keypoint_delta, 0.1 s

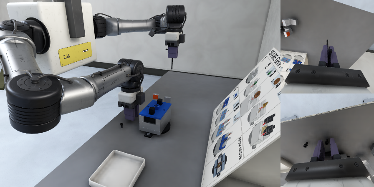R -38 367 642, 0 100 0, 44 0 90, 19. L 147 205 902, 0 100 0, 40 0 92, 5. Base. Camera 390, -1 40 92, 100 2 0

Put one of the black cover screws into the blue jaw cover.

R500500500508500517492500483 L500500500498500495502500504
